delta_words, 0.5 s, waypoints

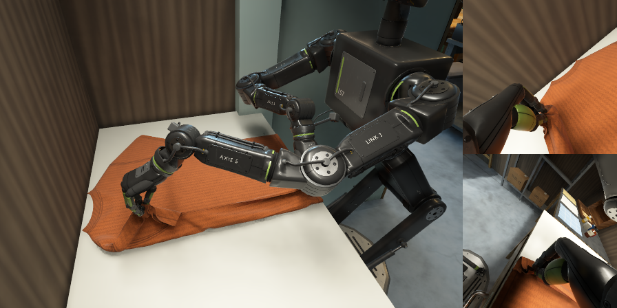R 227 611 679, -1 100 0, 21 0 -98, 0, tips 12 41 124, 22 49 125, 2 50 127, -13 47 122, -28 49 109. L -230 556 551, -9 100 -1, 98 9 16, 0, tips 16 -39 125, 22 -52 126, 3 -47 125, -12 -47 122, -27 -49 110. Base. Camera 800, -1 59 81, 100 1 0

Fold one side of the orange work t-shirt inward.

R left 6 down 10 away 19 tipaway 0t508540476i496477488m503485492r500500500l500500500 L left 14 down 23 away 54 cw 9 tipleft 2t504457476i496527487m503511494r500499500l500500500 B500500500
